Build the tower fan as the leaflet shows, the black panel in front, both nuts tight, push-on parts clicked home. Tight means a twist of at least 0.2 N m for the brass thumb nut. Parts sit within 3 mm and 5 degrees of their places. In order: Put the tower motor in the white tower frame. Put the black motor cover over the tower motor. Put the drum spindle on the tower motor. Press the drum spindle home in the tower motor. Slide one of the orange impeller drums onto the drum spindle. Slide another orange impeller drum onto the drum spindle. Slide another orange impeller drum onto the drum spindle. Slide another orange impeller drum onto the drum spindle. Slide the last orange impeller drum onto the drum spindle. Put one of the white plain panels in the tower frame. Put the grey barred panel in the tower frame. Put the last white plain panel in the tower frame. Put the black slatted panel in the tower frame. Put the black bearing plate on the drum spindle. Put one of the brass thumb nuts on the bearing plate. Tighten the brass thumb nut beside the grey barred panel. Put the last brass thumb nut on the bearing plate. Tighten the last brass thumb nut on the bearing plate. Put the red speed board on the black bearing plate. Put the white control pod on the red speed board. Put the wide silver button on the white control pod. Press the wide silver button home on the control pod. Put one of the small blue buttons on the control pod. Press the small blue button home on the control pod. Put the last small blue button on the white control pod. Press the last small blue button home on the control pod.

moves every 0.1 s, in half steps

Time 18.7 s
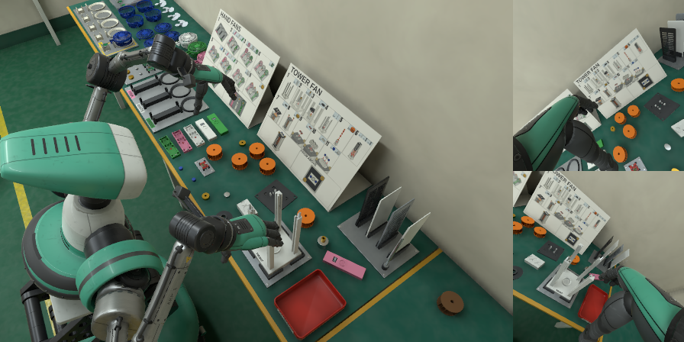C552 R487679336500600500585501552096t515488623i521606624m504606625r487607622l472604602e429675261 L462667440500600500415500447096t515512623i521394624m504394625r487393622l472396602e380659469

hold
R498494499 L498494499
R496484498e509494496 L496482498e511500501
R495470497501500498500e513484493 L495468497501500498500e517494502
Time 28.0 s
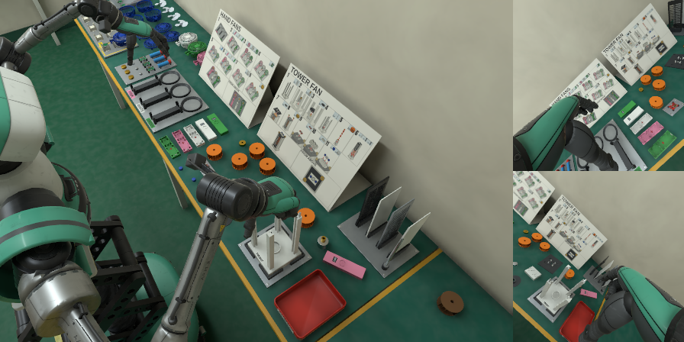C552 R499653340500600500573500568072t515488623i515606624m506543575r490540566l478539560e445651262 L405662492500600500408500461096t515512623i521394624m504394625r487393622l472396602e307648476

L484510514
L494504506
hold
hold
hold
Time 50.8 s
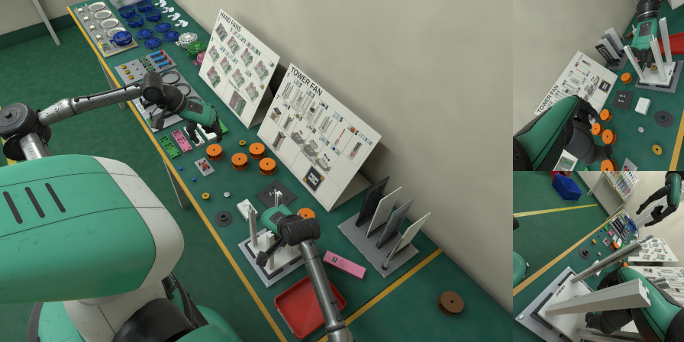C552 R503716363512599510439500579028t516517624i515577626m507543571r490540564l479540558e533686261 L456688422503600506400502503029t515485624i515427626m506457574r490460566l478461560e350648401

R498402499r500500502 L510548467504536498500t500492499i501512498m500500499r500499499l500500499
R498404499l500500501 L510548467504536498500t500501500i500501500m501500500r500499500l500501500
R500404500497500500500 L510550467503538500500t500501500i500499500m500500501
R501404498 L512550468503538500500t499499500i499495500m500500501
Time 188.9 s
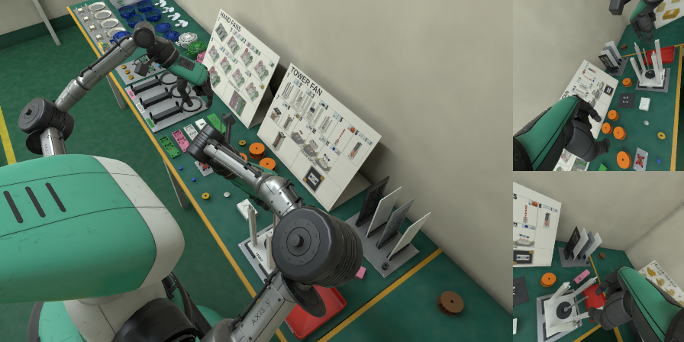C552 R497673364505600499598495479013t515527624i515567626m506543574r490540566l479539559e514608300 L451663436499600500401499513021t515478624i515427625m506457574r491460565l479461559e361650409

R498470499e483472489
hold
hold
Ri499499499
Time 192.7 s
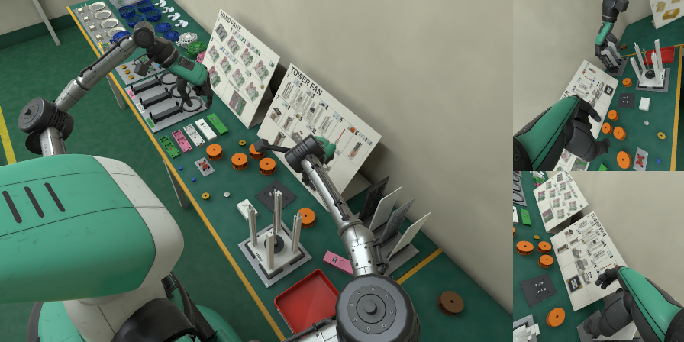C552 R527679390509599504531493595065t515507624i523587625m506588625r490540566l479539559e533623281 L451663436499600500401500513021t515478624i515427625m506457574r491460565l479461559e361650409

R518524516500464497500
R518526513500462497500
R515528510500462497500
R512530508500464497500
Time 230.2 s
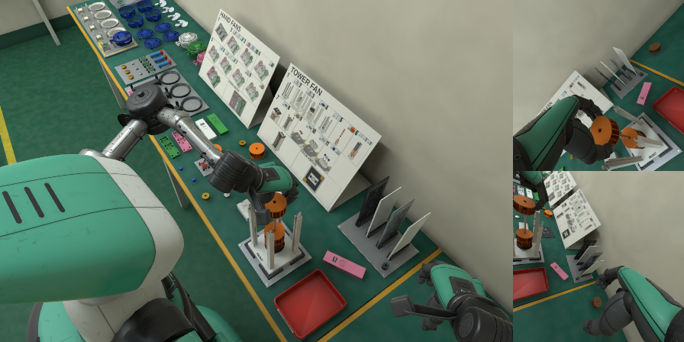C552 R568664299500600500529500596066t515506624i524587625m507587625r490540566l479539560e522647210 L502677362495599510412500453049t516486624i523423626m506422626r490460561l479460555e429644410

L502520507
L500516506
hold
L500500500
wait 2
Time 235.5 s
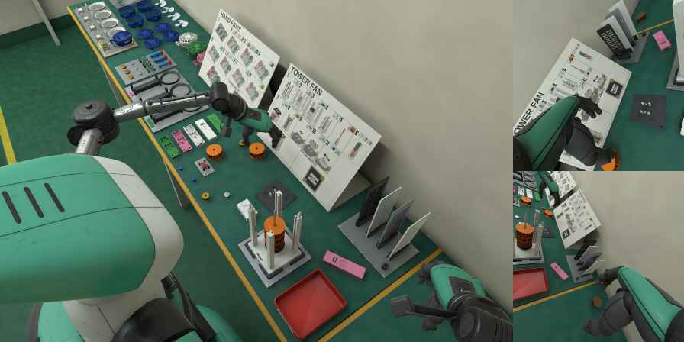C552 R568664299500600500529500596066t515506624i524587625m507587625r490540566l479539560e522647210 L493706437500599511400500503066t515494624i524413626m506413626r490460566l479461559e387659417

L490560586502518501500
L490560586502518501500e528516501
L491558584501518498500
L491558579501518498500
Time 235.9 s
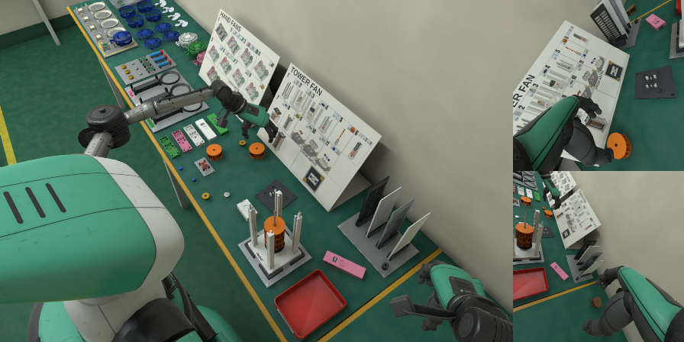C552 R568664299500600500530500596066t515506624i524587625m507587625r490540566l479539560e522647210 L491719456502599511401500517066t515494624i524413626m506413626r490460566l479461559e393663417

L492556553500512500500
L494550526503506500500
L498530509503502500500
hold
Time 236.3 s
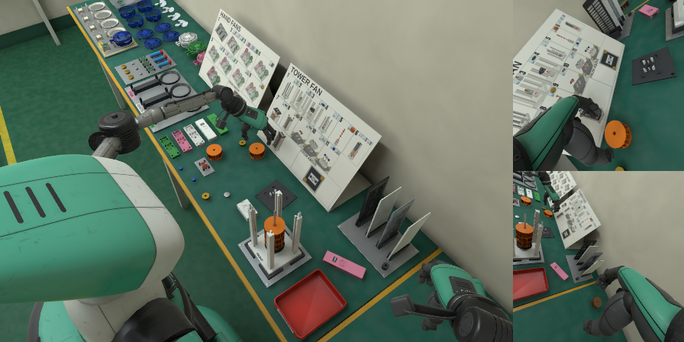C552 R568664299500600500529500596066t515506624i524587625m507587625r490540566l479539560e522647210 L490728461502599511402500521066t515494624i524413626m506413626r490460566l479461559e399668416

hold
hold
hold
L495518496
L492534494
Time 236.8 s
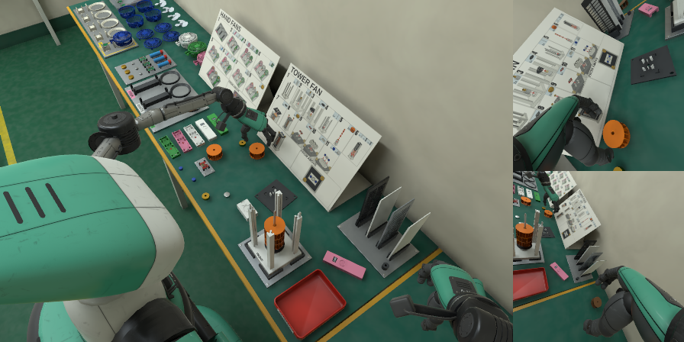C552 R568664299500600500529500596066t515506624i524587625m507587625r490540566l479539560e522647210 L490730461502599511402500521066t515494624i524413626m506413626r490460566l479461559e399668416

L493540496
L496534499
L498532499
L500526497
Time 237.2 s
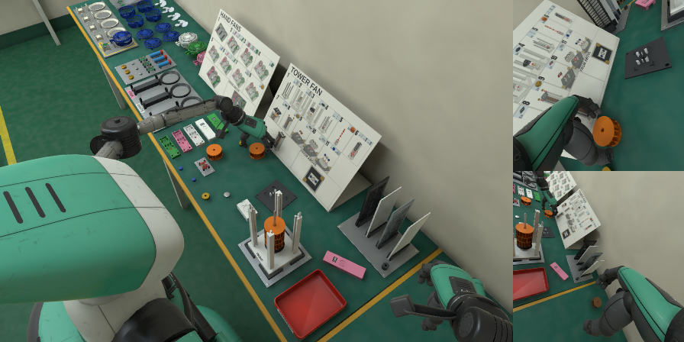C552 R568664299500600500529500596066t515506624i524587625m507587625r490540566l479539560e522647210 L489738460502599511402500521066t515494624i524413626m506413626r490460566l479461559e399672415

L500514497
hold
L499500502
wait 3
Lt500495500i500503500m500505500
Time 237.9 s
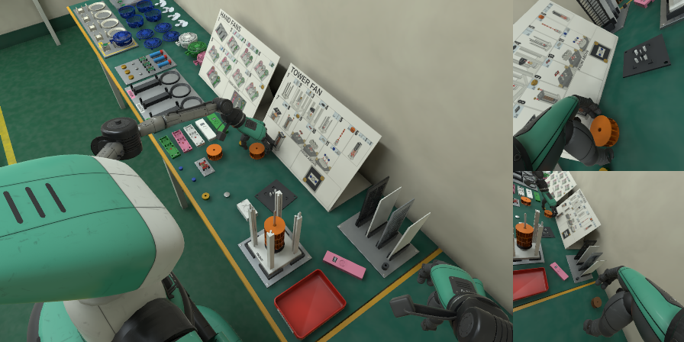C552 R568664299500600500529500596066t515506624i524587625m507587625r490540566l479539560e522647210 L489739460502599511402500521066t515493624i524413626m506413626r490460566l479461559e400673414

hold
Lt500495500i500503500m500505500
Lt499496500i500503500m500505500
Lt499496500i500504500m500506500
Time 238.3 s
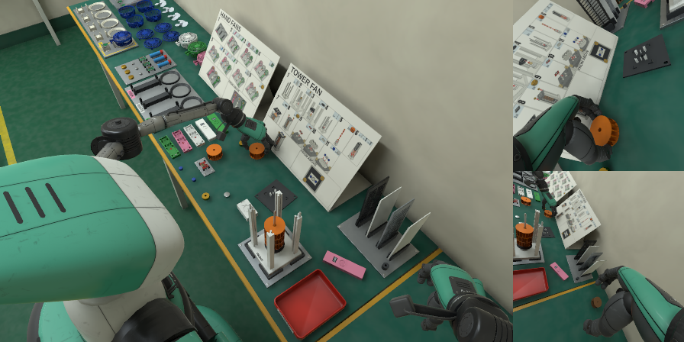C552 R568664299500600500529500596066t515506624i524587625m507587625r490540566l479539560e522647210 L489739460502599511402500521054t515487624i524417626m506420626r490460566l479461559e400673414

Lt500496500i500504500m500506500
Lt500501500i500504500m500500499
Li500505499
Li500505500
Lt500499500i500501500
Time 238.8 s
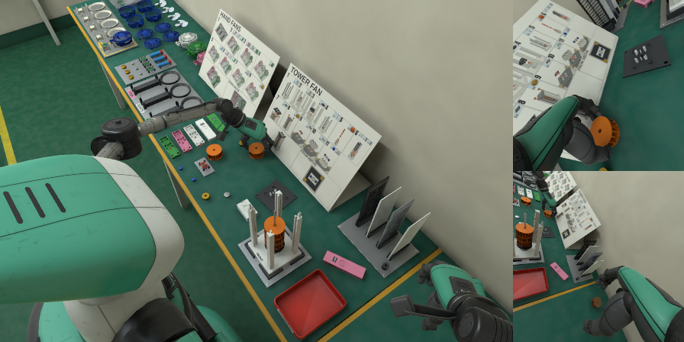C552 R568664299500600500529500596066t515506624i524587625m507587625r490540566l479539560e522647210 L489739460502599511402500521052t515489624i524423625m506421625r490460566l479461559e400673414

Lt501493500i500501500m500503500r500499499
Lt501487499i500504499m500505499r500500497l500500498
Lt501484498i499507499m500507499
Lr500500497l501500497
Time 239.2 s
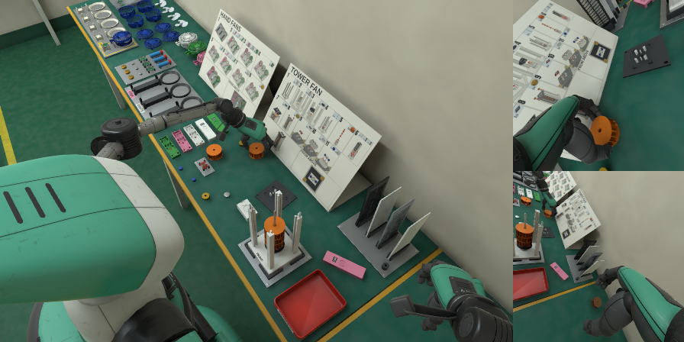C552 R568664299500600500529500596066t515506624i524587625m507587625r490540566l479539560e522647210 L489739460502599511402500521049t515486624i524422625m506422625r490460564l479461558e400673414

Lt500485498i499509499m500508499r500500497
Lr500500497l501500498
Lr500500497l500500498
Lr500500497l500500498
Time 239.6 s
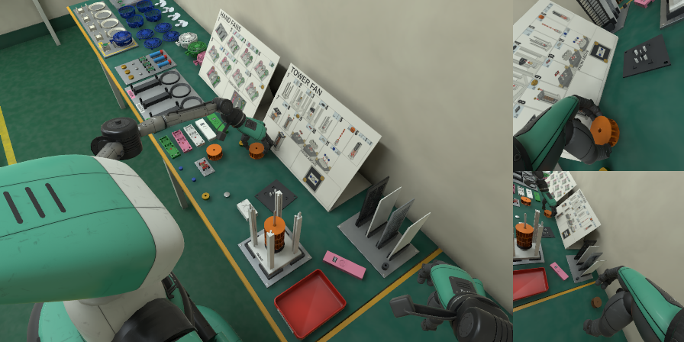C552 R568664299500600500529500596066t515506624i524587625m507587625r490540566l479539560e522647210 L489739460502599511402500521048t515486624i524423625m506422625r491460560l479461555e400673414

hold
Lt501485498r500499498l500499498
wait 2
Lt502485498
hold
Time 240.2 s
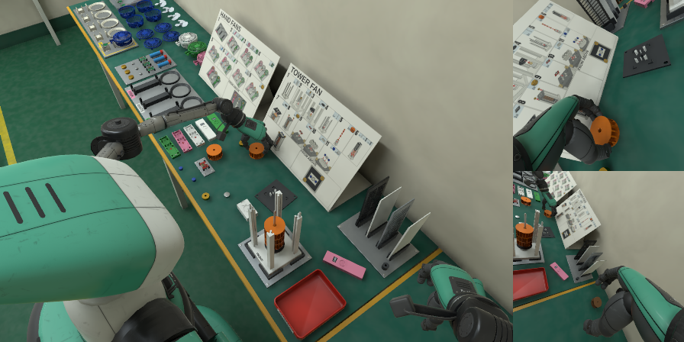C552 R568664299500600500529500596066t515506624i524587625m507587625r490540566l479539560e522647210 L489739460502599511402500521048t515486624i524423625m506422625r491459557l479460552e400673414

hold
Lt500485498
hold
Lt499485498
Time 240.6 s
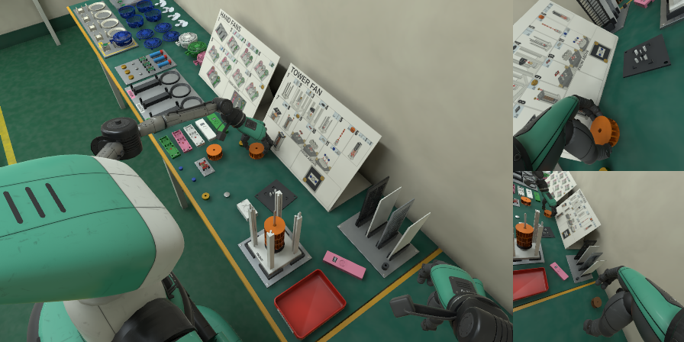C552 R568664299500600500529500596066t515506624i524587625m507587625r490540566l479539560e522647210 L489739460502599511402500521048t515486624i524423625m506422625r491459557l479460552e400673414

hold
hold
hold
L500480500
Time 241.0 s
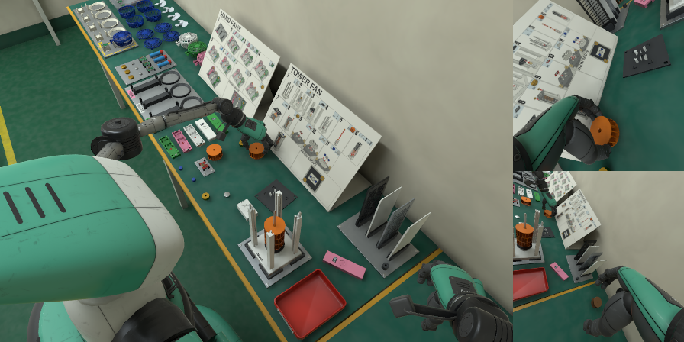C552 R568664299500600500529500596066t515506624i524587625m507587625r490540566l479539560e522647210 L489739460502599511402500521048t514486624i524423625m506422625r491459557l479460552e400673414

L500458500
L498440499e488470508
L500430494
L503420481500496500500
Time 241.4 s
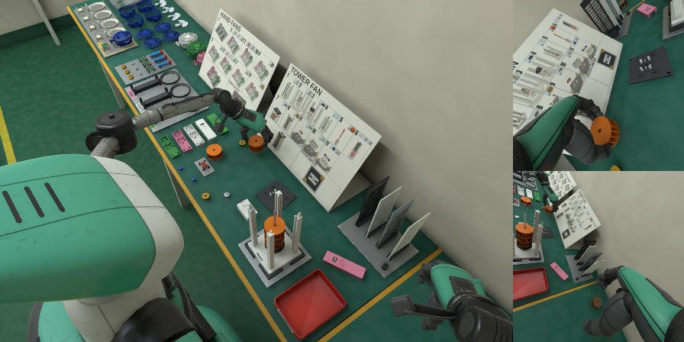C552 R568663299500600500529500596066t515506624i524587625m507587625r490540566l479539560e522647210 L489727460502599512402500521048t514486624i524423625m506422625r491459557l479460552e397667416

L505418460500492500500
L508420441500488500500
L510424427500484500500
L509428421499484502500
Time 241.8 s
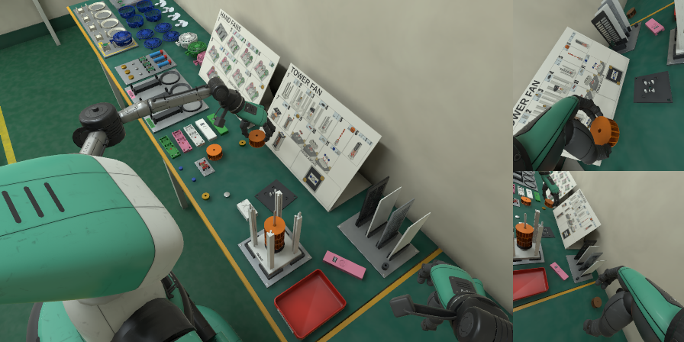C552 R568664299500600500529500596066t515506624i524587625m507587625r490540566l479539560e522647210 L490711448501599512401500512048t514486624i524423625m506422625r491459557l479460552e389661417

L511428420497484500500
L511428420498484499500
L509428421500484500500e496472502
L511428423499482502500e507470504
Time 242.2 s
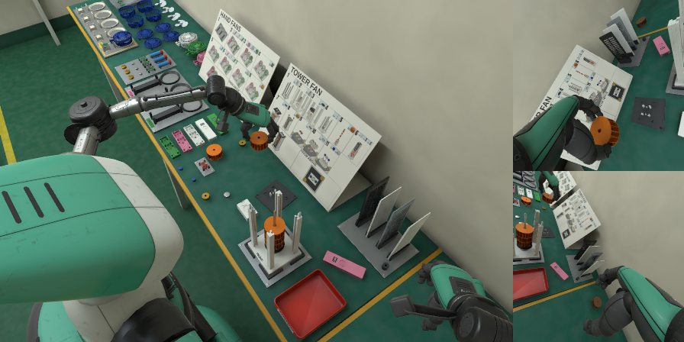C552 R568664299500600500529500596066t515506624i524587625m507587625r490540566l479539560e522647210 L492695431500599512400500500048t514486624i524423625m506422625r491459557l479460552e386656417

L512428421499482502500
L512430418497484500500
L511428420498484499500
L511428420500484500500
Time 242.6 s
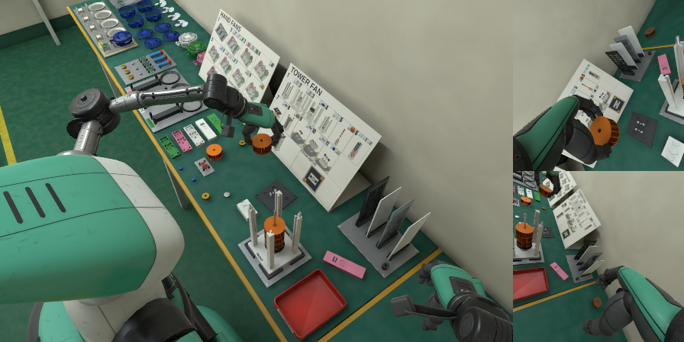C552 R568664299500600500529500596066t515506624i524587625m507587625r490540566l479539560e522647210 L495680414499599512401500487048t514486624i524423625m506422625r491459557l479460552e390650418

L511428420499484502500
L511430420499484502500
L512434418500484500500
L513446411500482500500e563456491
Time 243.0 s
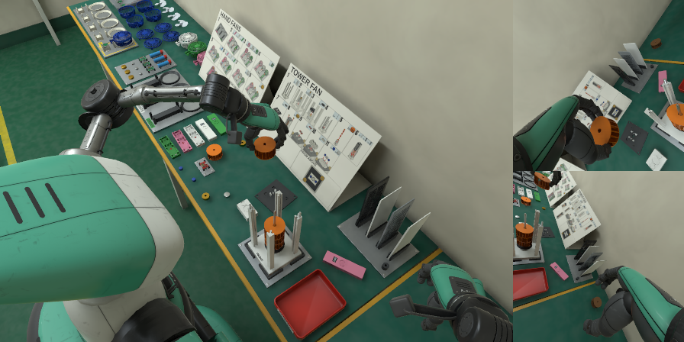C552 R568664299500600500529500596066t515506624i524587625m507587625r490540566l479539560e522647210 L497665396498599512403500475048t514486624i524423625m506422625r491459557l479460552e401644417

L514466404499480502500
L513498401499480502500
L512528403500482500500
L512550408500484500500
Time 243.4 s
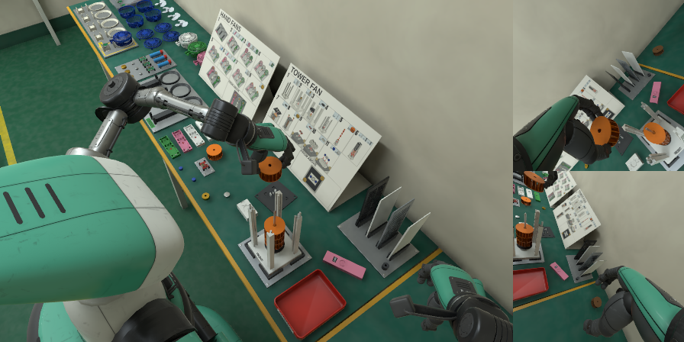C552 R568664299500600500529500596066t515506624i524587625m507587625r490540566l479539560e522647210 L500664376495599511408500461048t514486624i524423625m506422625r491459557l479460552e416638414

L512556418500484500500
L509554440500488500500
L504546464
L500528484497498500500e510504495
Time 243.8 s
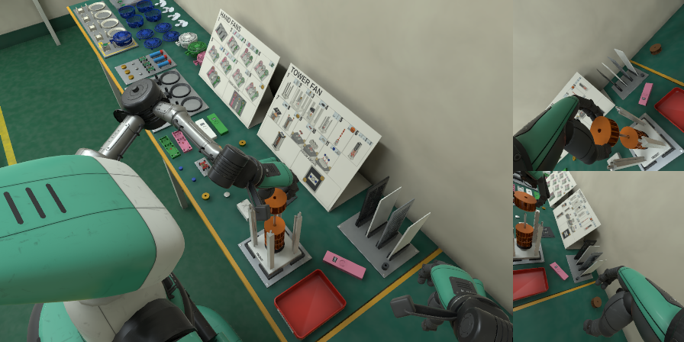C552 R568664299500600500529500596066t515506624i524587625m507587625r490540566l479539560e522647210 L502675362494599511411500454048t514486624i524423625m506422625r491459557l479460552e428640410

hold
L500500500500500500500
L500500500
hold
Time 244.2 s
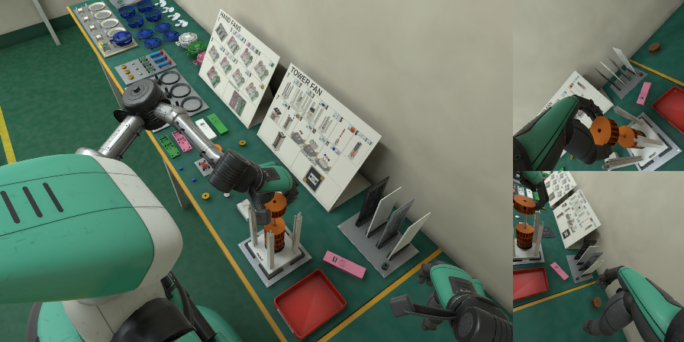C552 R568664299500600500529500596066t515506624i524587625m507587625r490540566l479539560e522647210 L502676362494599510412500453048t514486624i524423625m506422625r491459557l479460552e428639410

hold
hold
L500512503
L500522506
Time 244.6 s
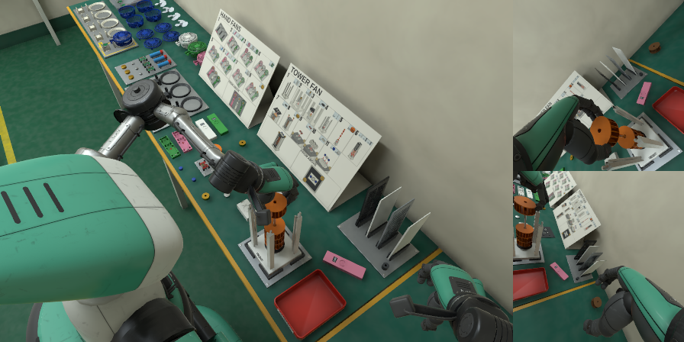C552 R568664299500600500529500596066t515506624i524587625m507587625r490540566l479539560e522647210 L502678362494599510412500453048t514486624i524423625m506422625r491459557l479460552e428640410

L500516503
hold
L500500500
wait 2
L500504500
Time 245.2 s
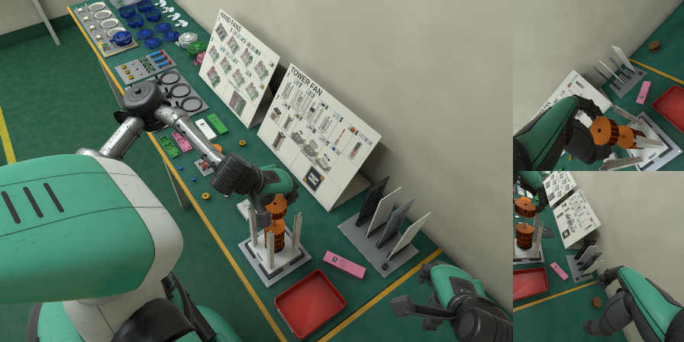C552 R568664299500600500529500596066t515506624i524587625m507587625r490540566l479539560e522647210 L502679362494599510412500453048t514486624i524423625m506422625r491459557l479460552e427641410

L500508500
L500512500
L500512500
L500510500
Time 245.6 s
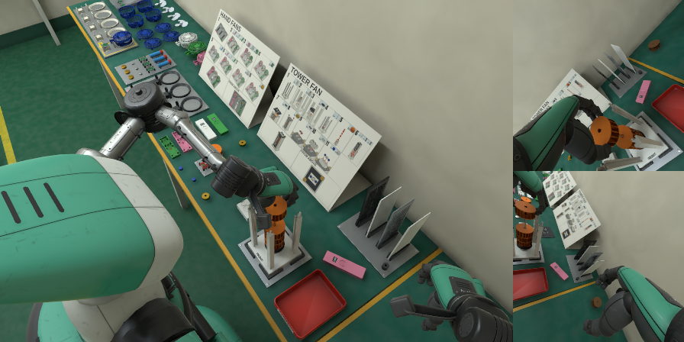C552 R568664299500600500529500596066t515506624i524587625m507587625r490540566l479539560e522647210 L502682362494599510412500453048t514486624i524423625m506422625r491459557l479460552e427642410

L500508500
hold
hold
L500498500501498498500
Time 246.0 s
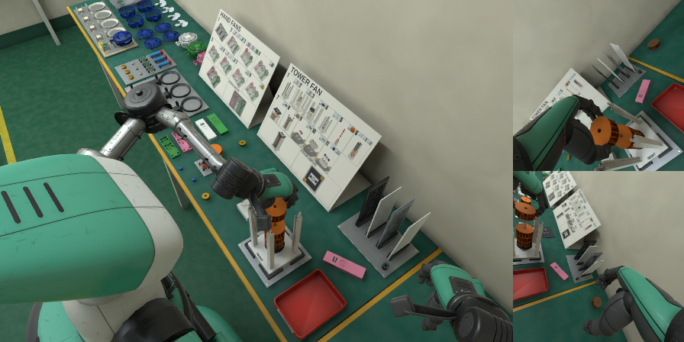C552 R568664299500600500529500596066t515506624i524587625m507587625r490540566l479539560e522647210 L502683362494599510412500453048t514486624i524423625m506422625r491459557l479460552e427643411

hold
L500500500500500500500
L501512498
L501532498
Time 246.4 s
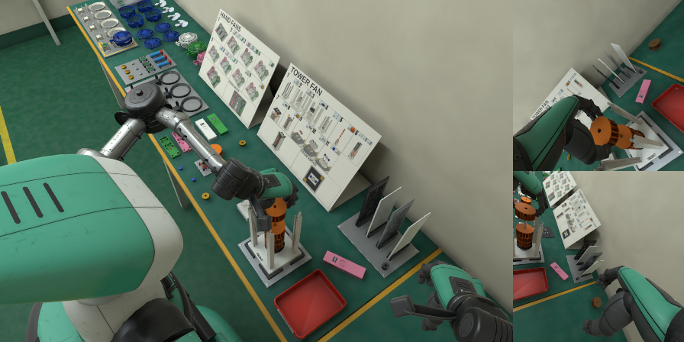C552 R568664299500600500529500596066t515506624i524587625m507587625r490540566l479539560e522647210 L502684362494599511412500453048t514486624i524423625m506422625r491459557l479460552e428643410

L501548498
L500554500
L500550500
L501542498e497514503
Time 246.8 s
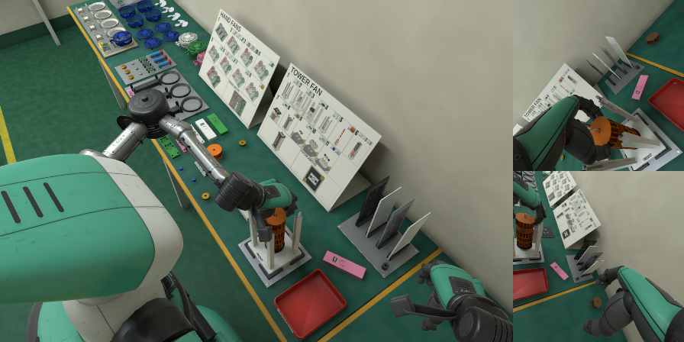C552 R568664299500600500529500596066t515506624i524587625m507587625r490540566l479539560e522647210 L502694362494599510412500453048t513486624i524424625m506422625r491459557l479460552e428648411

L501528498
hold
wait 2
Lt502492499i500504499m500504499
L502498501t501500500i500500501m500501500
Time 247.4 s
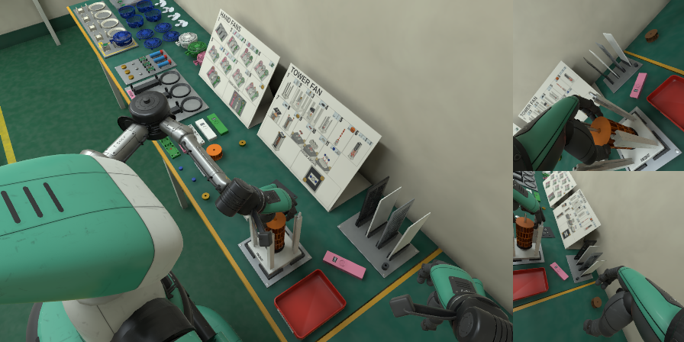C552 R568664299500600500529500596066t515506624i524587625m507587625r490540566l479539560e522647210 L502698362494599510412500453049t513487624i524424625m506422625r491459557l479460552e428649411

L502496501t500501500i500499500m500499500
L500494500t500501500i500498500m500498500
L500484500t500501500i500497500m500497500
L499470502t500502500i500497500m500497500
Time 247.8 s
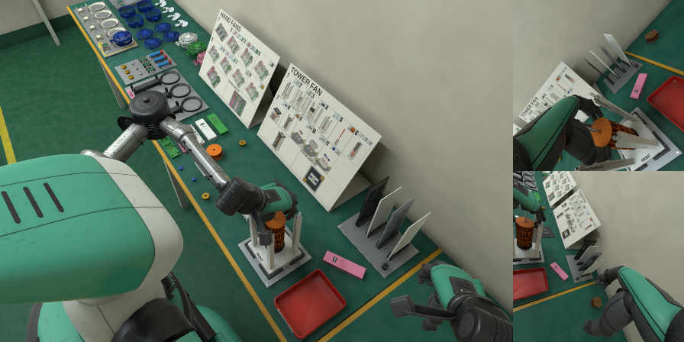C552 R568664299500600500530500596066t515506624i524587625m507587625r490540566l479539560e522647210 L503696362495599510412500453053t513489624i524422626m506420625r491459557l479460552e428649411

L497444500t501507500i500491500m500492500r500500502l500501502
L498418499499502502500t501505500r500500506l500502503
L498404499499504502500l500501505e497452497
L496398502500508500500t501500500m500499500r500501503
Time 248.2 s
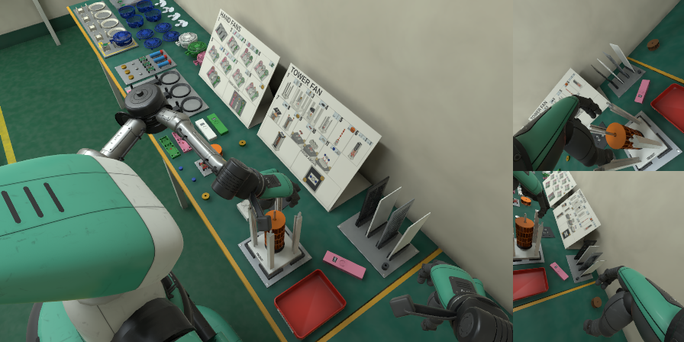C552 R568664299500600500529500596066t515506624i524587625m507587625r490540566l479539560e522647210 L502681362494599510411500454067t514494624i524413626m506413625r491460562l479461556e427642411

L490402515500514500500r499500502
L481422534500518500500r499500502l500500502
L469474558500518500500
L460524578500516500500r500500502l500500502
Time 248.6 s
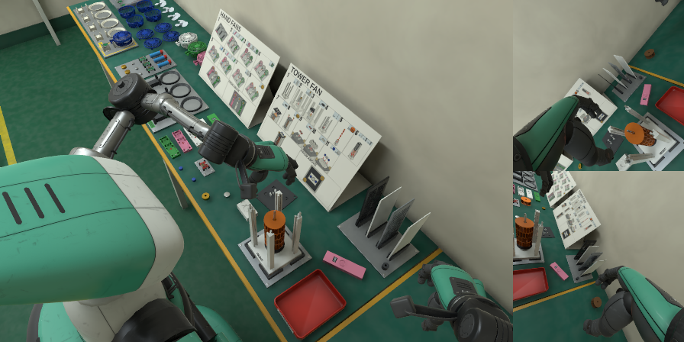C552 R568664299500600500529500596066t515506624i524587625m507587625r490540566l479539560e522647210 L499666369496599511406500465067t515494624i524413626m506413625r490460565l478461559e418638414

L456550589500516500500
L456554589500516500500
L455554587500516500500e387534506
L454554585502516501500e389526498
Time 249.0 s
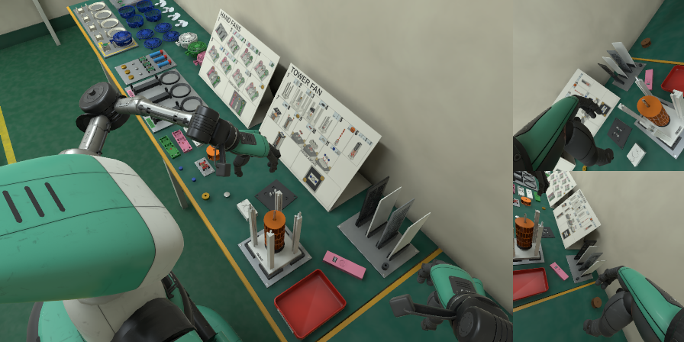C552 R568664299500600500529500596066t515506624i524587625m507587625r490540566l479539560e522647210 L489677388497599511403500477067t515494624i524413626m506413625r490460566l478461560e394647418

L456552586502514501500e398522490
L455554587500514500500e408518482
L455554587500516500500e414510477
L455554587500516500500e429508476
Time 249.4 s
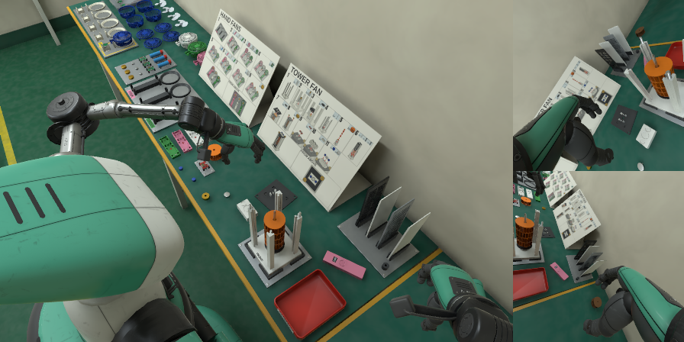C552 R568664299500600500529500596066t515506624i524587625m507587625r490540566l479539560e522647210 L479689407498599512401500488067t515494624i524413626m506413625r490460566l478461560e374651414

L456552586500514500500
L456554586500514500500
L456552586500516500500
L456554586500516500500
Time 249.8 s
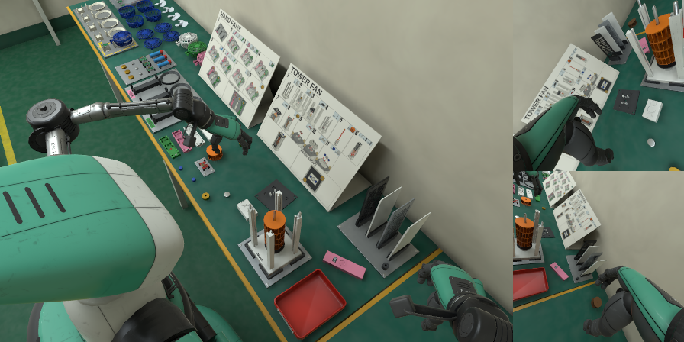C552 R568664299500600500529500596066t515506624i524587625m507587625r490540566l479539560e522647210 L470700425500599511400500499067t515494624i524413626m506413625r490460566l478461560e363652410

L456554586500516500500
L456552586500516500500
L456552586503516500500
L456552586503516500500
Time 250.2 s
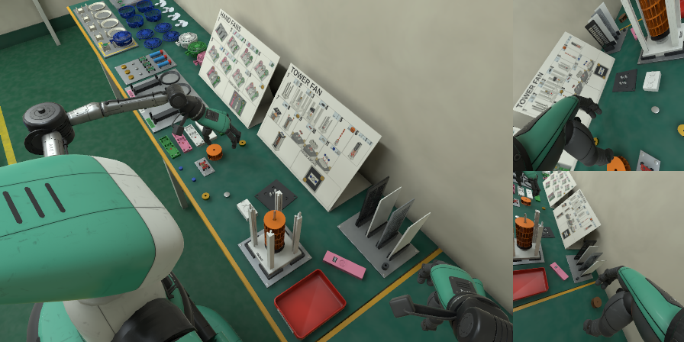C552 R568664299500600500529500596066t515506624i524587625m507587625r490540566l479539560e522647210 L460712444501599511401500511067t515494624i524413626m506413625r490460566l478461560e361654409

L456554583500516500500
L460554578500514500500
L472554555502510501500
L485550527
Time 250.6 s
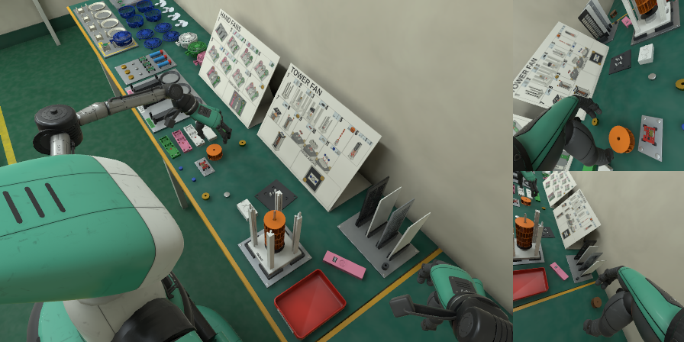C552 R568664299500600500529500596066t515506624i524587625m507587625r490540566l479539560e522647210 L452724460502599511402500520067t515494624i524413626m506413625r490460566l478461560e366657411

L495530509503502500500
hold
hold
L500500500500500500500
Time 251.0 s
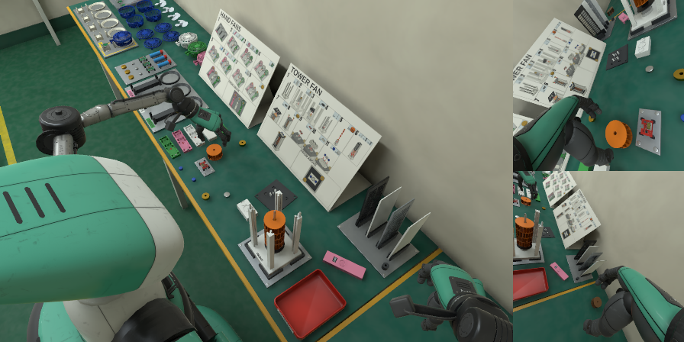C552 R568664299500600500529500596066t515506624i524587625m507587625r490540566l479539560e522647210 L451728461502599512402500521067t515494624i524413626m506413625r490460566l478461560e367659411

L500500500
hold
hold
L494516495
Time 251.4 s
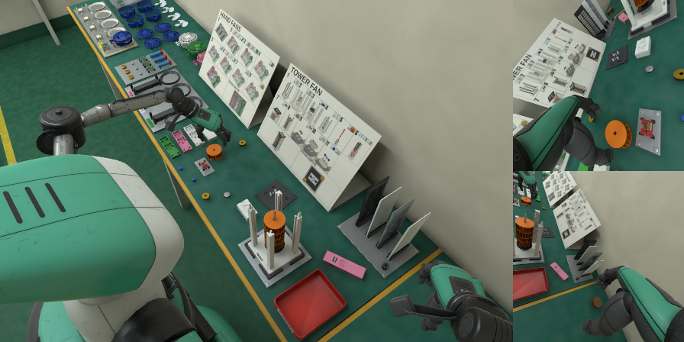C552 R568664299500600500529500596066t515506624i524587625m507587625r490540566l479539560e522647210 L451728461502599512402500521067t515494624i524413626m506413625r490460566l478461560e367659411

L491534492
L491540492e502500501
L495536496
L498530499
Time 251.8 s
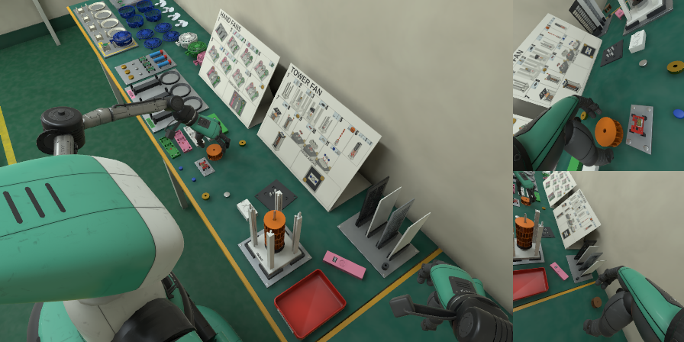C552 R568664299500600500529500596066t515506624i524587625m507587625r490540566l479539560e522647210 L450736460502599511402500521067t515494624i524413626m506413625r490460566l478461560e367659411

L498528499
L500516500
hold
hold
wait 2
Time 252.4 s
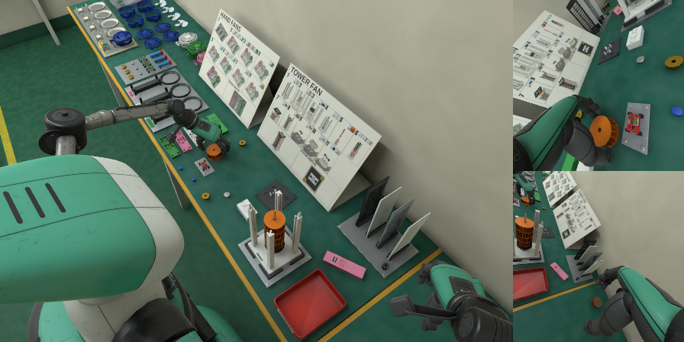C552 R568664299500600500529500596066t515506624i524587625m507587625r490540566l479539560e522647210 L450739459502599511402500521067t515494624i524413626m506413625r490460566l478461560e368660411

L500500500500498500500t500497500i500502500m500503500
Lt500495500i500504500m500505500
Lt500495500m500505500
Lt500495500i500504500m500505500
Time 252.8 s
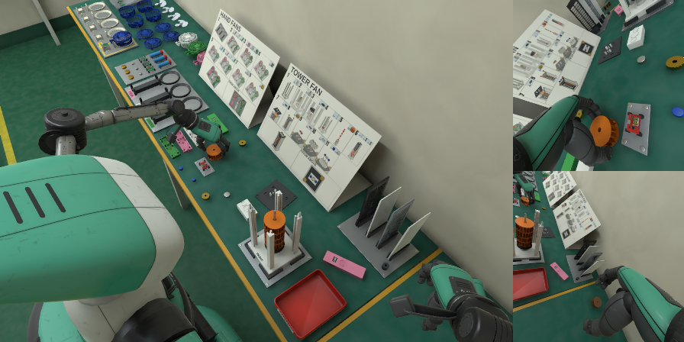C552 R568664299500600500529500596066t515506624i524587625m507587625r490540566l479539560e522647210 L450739459502599511402500520057t515489624i524416626m506418625r490460566l478461560e368660411

Lt500496500i500504500m500505500
Lt500496500i500505500m500505500
Lt500496500i500505500m500502500
Lt500501500i500505500m500500499
Lt500499500i500501500m500501500
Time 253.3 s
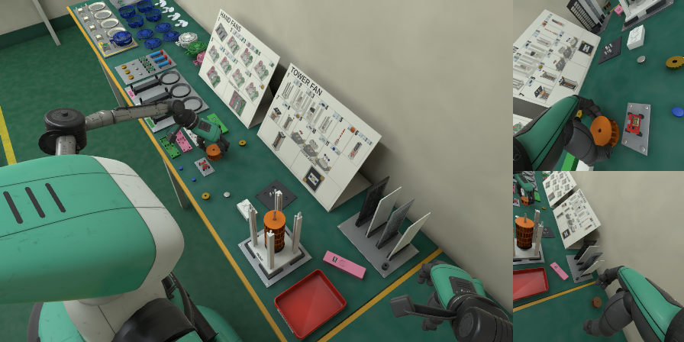C552 R568664299500600500529500596066t515506624i524587625m507587625r490540566l479539560e522647210 L450739459502599511402500521051t515488624i524422626m506421625r490460566l478461560e368660411

Lt500493499i499503499m500504499r500500499l501500499
Lt501486499i499505499m500506499r500500497l501500497
Lt501484498i499507499m500507498
Lr500500497l501500497
